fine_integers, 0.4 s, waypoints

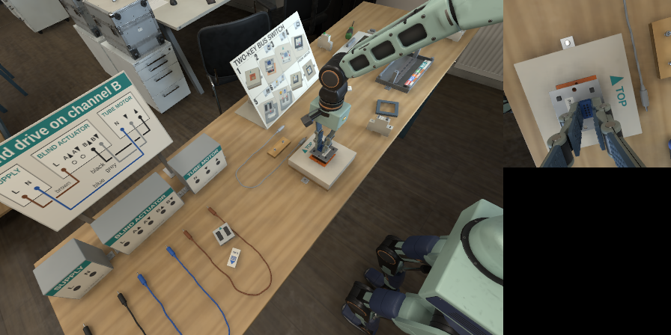R 509 -66 100, -1 0 -100, 100 0 -1, 15. Base. Camera 284 413 743, 45 -34 -83, -72 -68 -12
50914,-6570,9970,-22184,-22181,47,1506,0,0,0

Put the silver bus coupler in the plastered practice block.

50909,-6558,7741,-22305,-22050,-2,860,-50,-15,1
